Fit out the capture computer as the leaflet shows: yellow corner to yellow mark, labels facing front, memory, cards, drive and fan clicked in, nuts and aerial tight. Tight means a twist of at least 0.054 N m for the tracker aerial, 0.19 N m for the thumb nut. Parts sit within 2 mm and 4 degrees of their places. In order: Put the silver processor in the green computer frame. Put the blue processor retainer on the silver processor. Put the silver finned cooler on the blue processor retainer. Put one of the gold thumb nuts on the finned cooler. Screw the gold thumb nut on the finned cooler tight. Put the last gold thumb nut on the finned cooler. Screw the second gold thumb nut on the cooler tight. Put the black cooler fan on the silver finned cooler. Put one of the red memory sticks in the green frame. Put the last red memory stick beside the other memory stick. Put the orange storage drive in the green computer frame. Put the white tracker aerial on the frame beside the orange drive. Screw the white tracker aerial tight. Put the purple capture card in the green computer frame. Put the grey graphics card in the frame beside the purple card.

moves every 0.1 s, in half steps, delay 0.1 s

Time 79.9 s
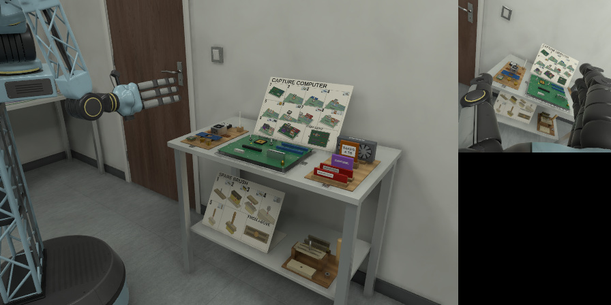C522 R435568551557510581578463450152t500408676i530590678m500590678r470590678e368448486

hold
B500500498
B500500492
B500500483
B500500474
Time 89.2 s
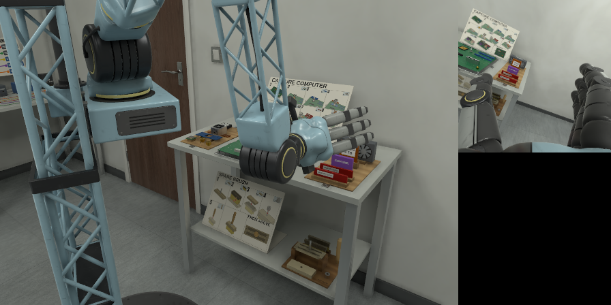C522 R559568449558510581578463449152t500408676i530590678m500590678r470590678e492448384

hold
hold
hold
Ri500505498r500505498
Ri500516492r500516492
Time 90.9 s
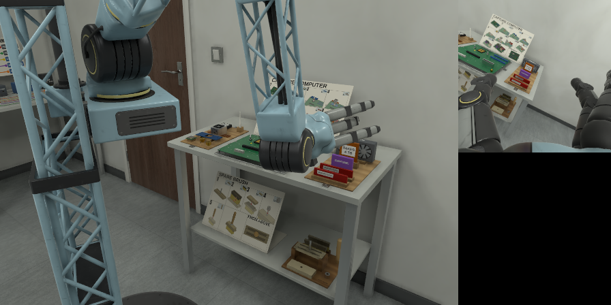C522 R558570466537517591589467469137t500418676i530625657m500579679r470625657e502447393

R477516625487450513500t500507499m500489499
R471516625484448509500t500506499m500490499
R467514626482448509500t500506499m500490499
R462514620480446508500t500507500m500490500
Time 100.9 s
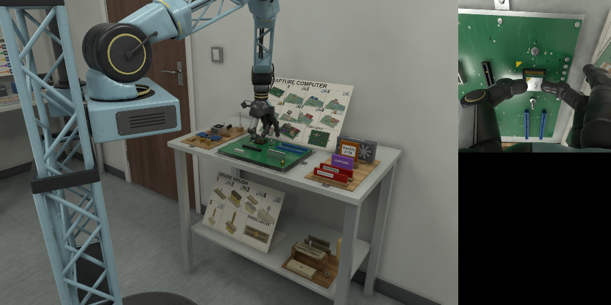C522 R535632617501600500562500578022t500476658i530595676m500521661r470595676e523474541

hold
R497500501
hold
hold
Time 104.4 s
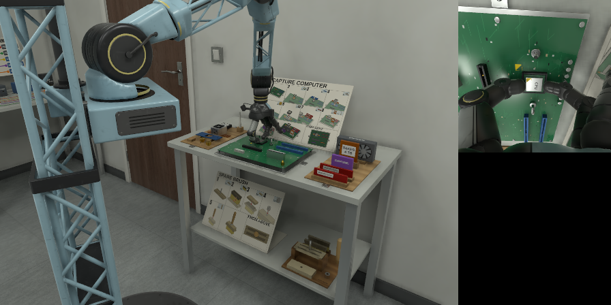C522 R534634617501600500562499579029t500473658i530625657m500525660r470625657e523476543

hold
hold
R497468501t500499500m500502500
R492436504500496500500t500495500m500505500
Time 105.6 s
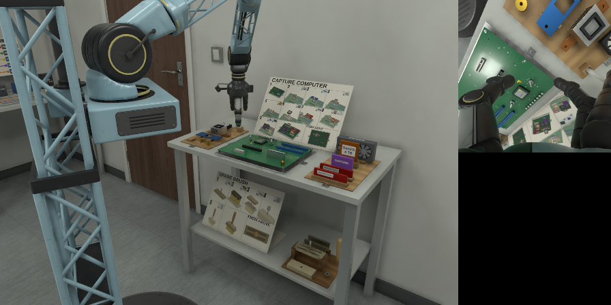C522 R505612630500600501490499599079t500448676i530625657m500550678r470625657e516466543

R394526545500424500500t500488500m500512500
R396534546500424500500t500489499m500512500
R399540542502428501500t500489499m500512500
R410544537502434501500t500489500m500512500e480558548
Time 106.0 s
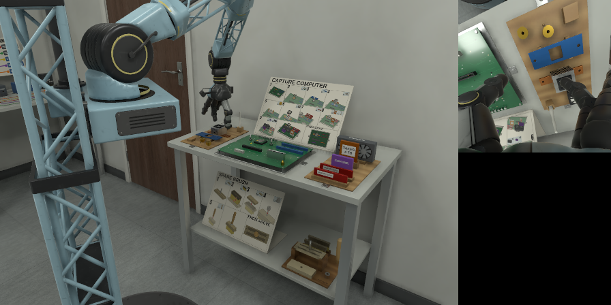C522 R484619639500600500441500581106t500434676i530625657m500564678r470625657e511475554

R432546528502450501500t500487500m500512500
R453542520502466501500t500489500m500512500
R476526509502482501500t500489500m500510500
Rt500491500
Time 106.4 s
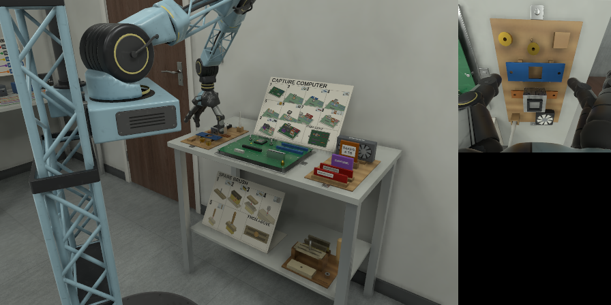C522 R473627644500600500421499561133t500422676i530625657m500578678r470625657e508484560

hold
Rt500498500
hold
hold
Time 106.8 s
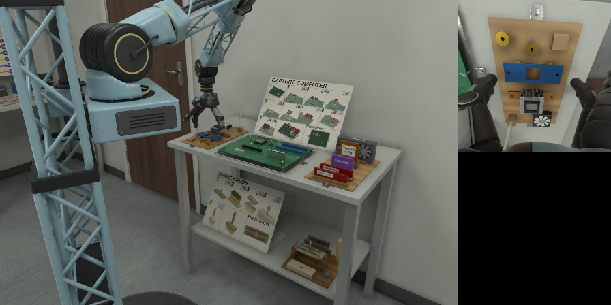C522 R473627644499600501421499561141t500417676i530625657m500581678r470625657e508484560

Rt500497500m500503500
Rt500494500m500506500
Rt500493500m500508500
R503500499t500493500m500506500
hold
Rm500501500
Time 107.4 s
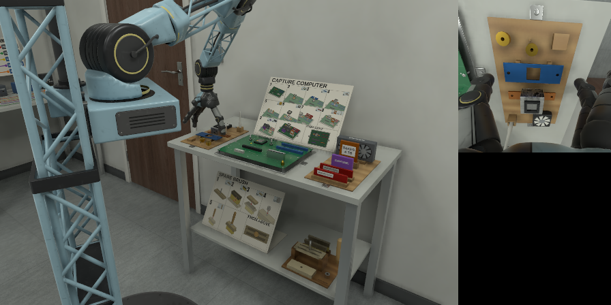C522 R474627644499600501421499561152t500408676i530625657m500590678r470625657e508484560

R500498500
R497498501
Rt500504500m500496500
Rt500505500m500495500
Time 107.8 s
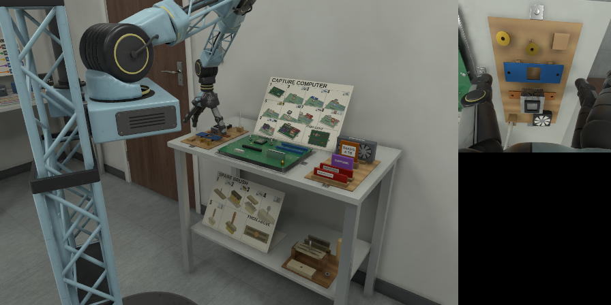C522 R474627644499600501421499561152t500408676i530625657m500590678r470625657e508484560

Rm500495500
Rt500504500m500496500
Rt500504500m500496500
Rt500504500
Rt500499500
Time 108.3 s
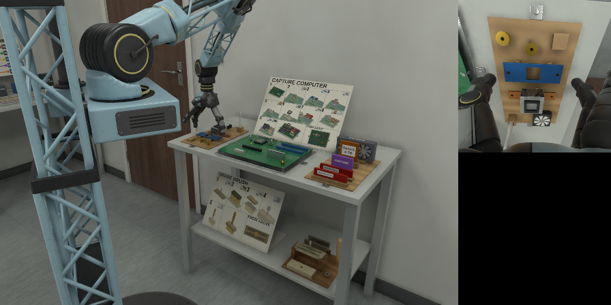C522 R474627644499600501421499561142t500415676i530625657m500581678r470625657e508484560

Rt500503501i500497502m500493502r500498501
Rt500501500i500499500m500500499r500500499
Ri500499500m500496501r500500499
R501510498t500506501i500496503m500492501r500496504
R503526499500502500500t500499500i500502499m500501500r500501500
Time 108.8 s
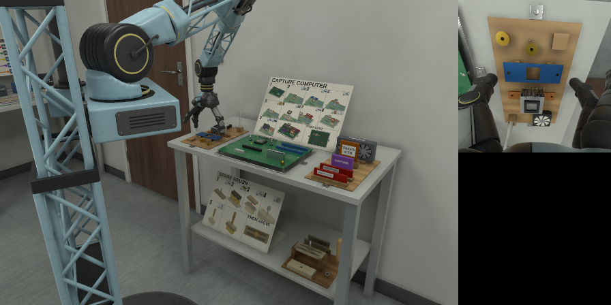C522 R474627644499600501421499561136t500417677i530623658m500577679r470624657e508484560

R503540499t500500499i500501500m500504499
R502542501t500498499i500503498r500502498
R498532499
R498516499
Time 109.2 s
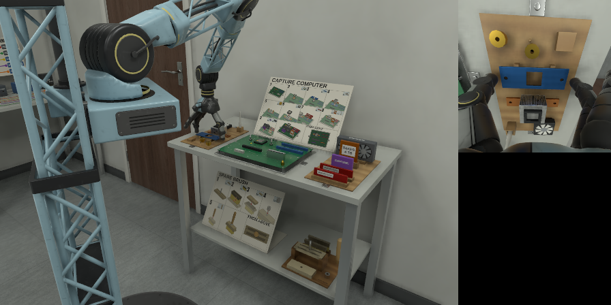C522 R474635644499600501422499562140t500417676i530624657m500580678r470623659e508489563

Rr500503497
hold
Rt500505500m500497500r500503497
Rm500496500
Rm500496500
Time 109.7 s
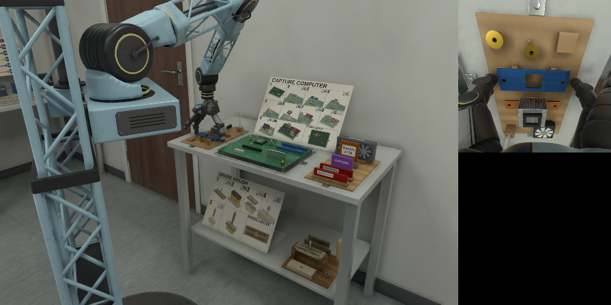C522 R474635644499600501422499562137t500419676i530625657m500579678r470622659e508489563

Rt500503500m500496500
Rm500496500
Rm500496500
Rt500499500r500503497
Rt500504501i500496504m500491502r500501499
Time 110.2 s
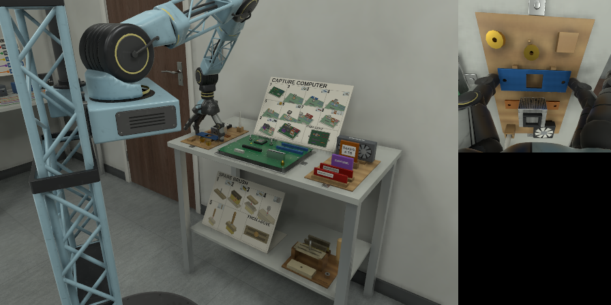C522 R474635644499600501422499562129t500422676i530625657m500575678r470621660e508489563

Rt500509502i500493506m500486502r500496503
Rt500510502i500493506m500486502r500493505
Rt500512502i500492506m500485502r500492506
Ri500492506r500495503
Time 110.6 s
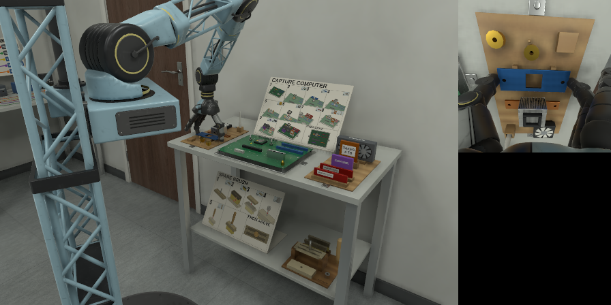C522 R474635644500600501422499562127t500422676i530617663m500573679r470610669e507489563

Ri500492506m500484501r500499501
Ri500492505r500501500
Ri500492505
R503496499i500493505r500501499
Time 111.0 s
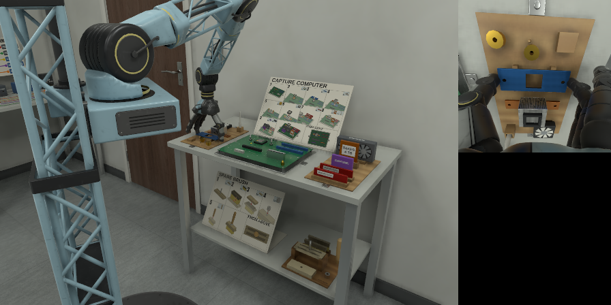C522 R474635644500600501422499562127t500423677i530607670m500573678r470607671e507489563

R508476496i500492504m500484502r500498501
R522452491i500495503r500496502e519470475
R552442477i500500499r500496502e535462457
R584450463i500498501r500496502e551464441
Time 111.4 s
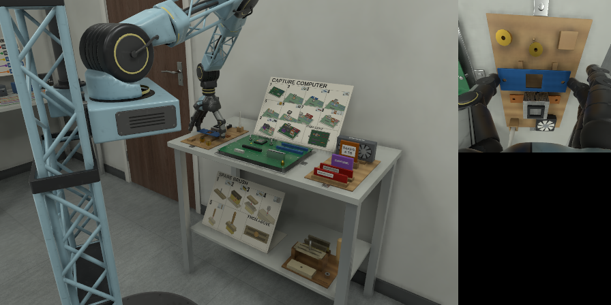C522 R478628642500600501421499562127t500423677i530601674m500573678r470604672e511484558

R608464454r500495502e558470433
R614474449i500495502r500495502e559478431
R613480451r500495502e556486432
R611486451r500495502e553494435
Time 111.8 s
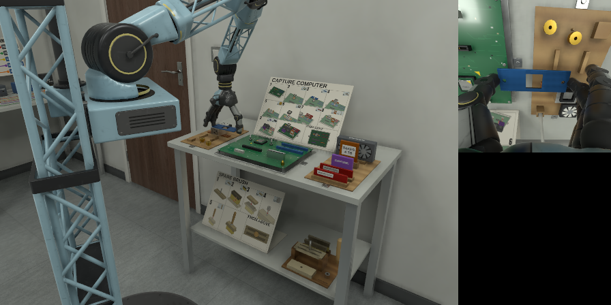C522 R500622632499600501421499562127t500423676i530597675m500573678r470599674e522479544

R613492451i500497501e551500437
R614498449e548504438
R611506453
R601514456
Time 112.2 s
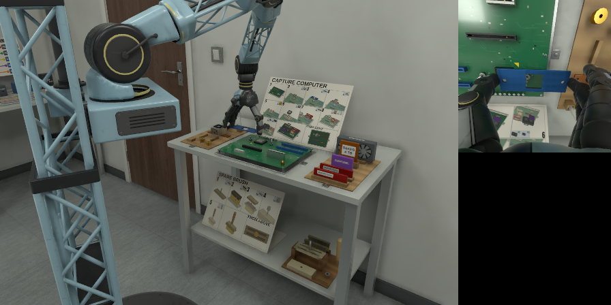C522 R523621622499600501421499562127t500423676i530595676m500573678r470595676e532479531

R577524466
R549528478501502498500
R522520491
hold
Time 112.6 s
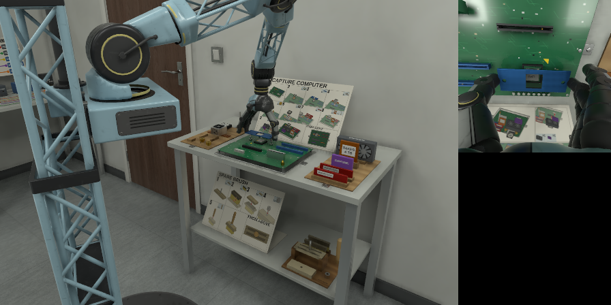C522 R534626617499600501422499562127t500423676i530595676m500573678r470595676e536482527

hold
hold
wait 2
R497498501
hold
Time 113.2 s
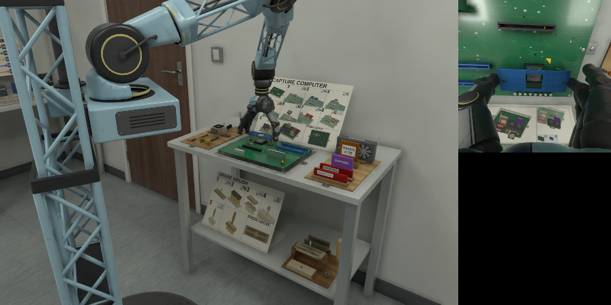C522 R534626617500600501422499563127t500423676i530595676m500573678r470595676e536482527

hold
hold
R501510498
R501520496498498499500
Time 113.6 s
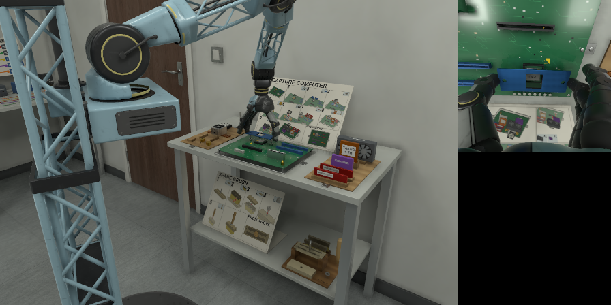C522 R534626617500600501422499563127t500423676i530595676m500573678r470595676e536482527

R501518496
hold
hold
hold
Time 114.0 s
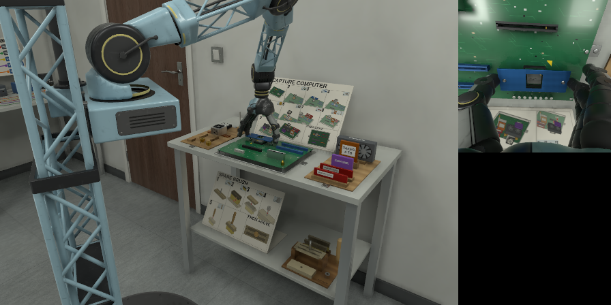C522 R534629617500600500421500562127t500423676i530595676m500573678r470595676e536484528

hold
hold
hold
R501500498
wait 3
R500512500501502503500
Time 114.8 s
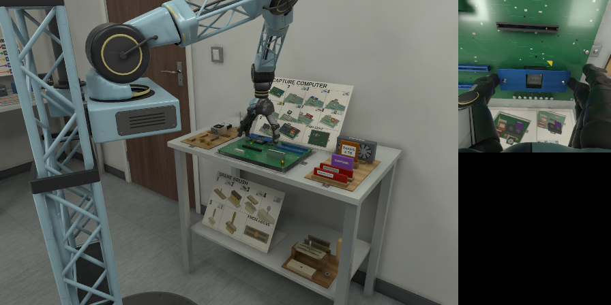C522 R534629617500600500421500562127t500423676i530595676m500573678r470595676e536484528

R500520500t500508501m500488501
R501518498t500503501m500496501e507518498
R500506500t500499500m500501500
hold
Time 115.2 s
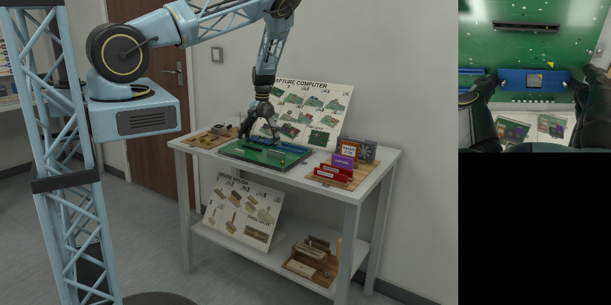C522 R534632617499600500422499563128t500423676i530595676m500574678r470595676e537486528

Rt500499500
hold
hold
hold
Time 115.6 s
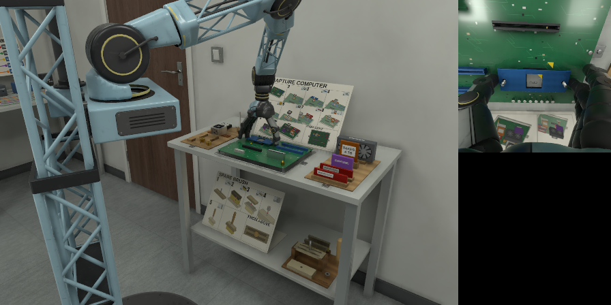C522 R534632617499600501422499563131t500421676i530595676m500575678r470595676e537487528

Rt500499501m500501501
hold
Rt500499501m500501500
hold
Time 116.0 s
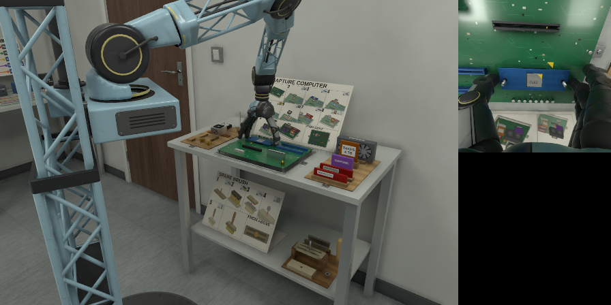C522 R534632617499600501422499563133t500420677i530595676m500576678r470595676e537487528

Rt500499500
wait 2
R497472501t500498499i500530481m500497500r500530481
R489442509t500502499m500494500
R465422530t500506499m500491500
R437430551t500508499m500489500e470466528
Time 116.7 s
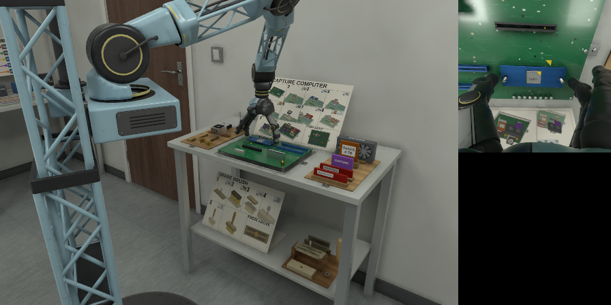C522 R533624618499600501422499563129t500420676i530620661m500572678r470621661e535480528

R415450571m500488500r500502498e463484549
R407468577t500505500m500488500
R406484578t500506500m500489500
R406492580t500509500m500489500
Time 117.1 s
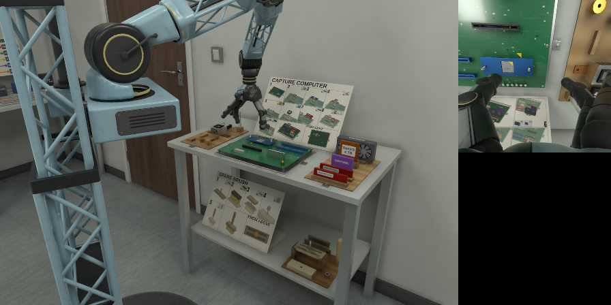C522 R517615632499600501422499563109t500427676i530624657m500559678r470623659e526478539

R404502580t500511500m500488500e451526570
R402508579502498501500t500511500m500488500e449532570
R407518577t500510500m500495500
R417522571t500510500m500496500
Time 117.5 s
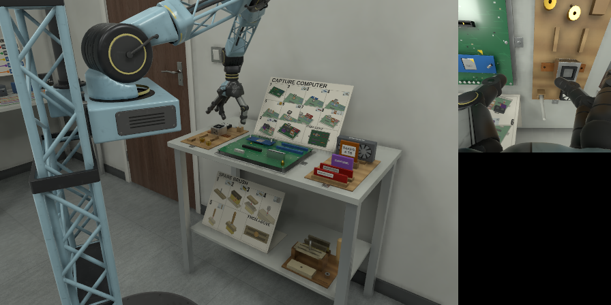C522 R497616648499600501422499562085t500437676i530624657m500545678r470622659e516484554

R436528553t500510500m500498500
R457528534502500501500t500510500
R480520515t500510500
R494508504t500502499m500495499
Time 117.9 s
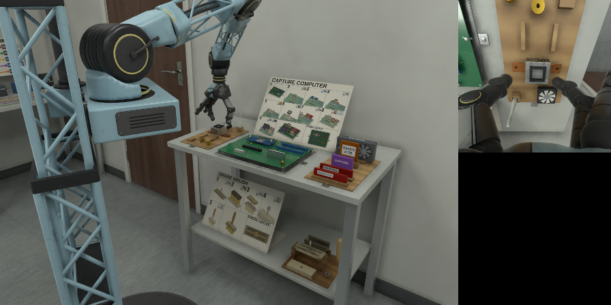C522 R486621658499600501422499562074t500447676i530624657m500543678r470622659e509489561

Rt500510498i500498502m500481496r500500499
Rt500502500i500500499m500501500r500503497
Rt500502500m500501500r500503497
Rt500501501m500510502r500503497
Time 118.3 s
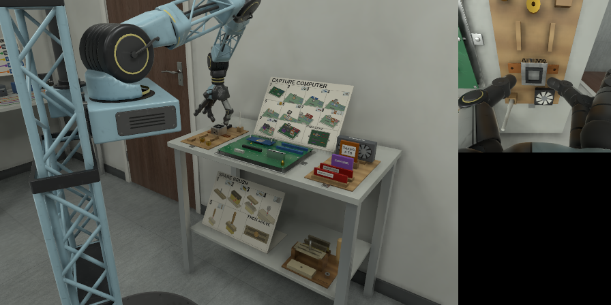C522 R485622658499600501422498562057t500454675i530623659m500535677r470620661e509490562

Ri500505496r500503497
R500508500i500505496
R501524498r500503497
R501540498r500503497
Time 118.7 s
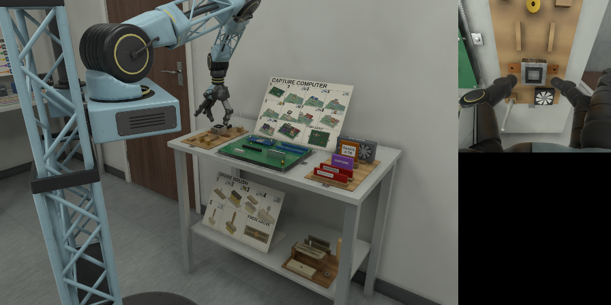C522 R485623658499600502422498562063t500455676i530623658m500542678r470619662e509491562

R501544498r500506495e504534508
R500534500r500507494
R500516500
hold
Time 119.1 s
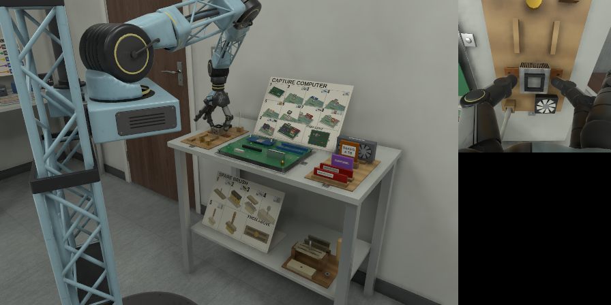C522 R486630658498600501422498562063t500455676i530625657m500542678r470622659e509496564

hold
Rt500504500m500496500
Rt500505500m500495500
Rt500505500m500495500
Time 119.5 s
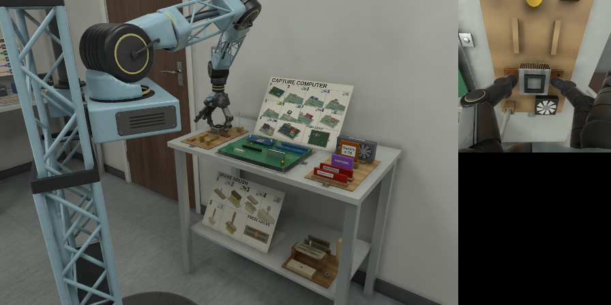C522 R485630658499600502422498562059t500457676i530625657m500540678r470624657e509496563

Rt500505500m500495500
Rt500505500m500495500
R498500499t500501500m500499500
Rt500507499i500498501m500490498r500499501
Rt500513497i500495505m500480495r500495504
Rt500519495i500493506m500473492r500491508
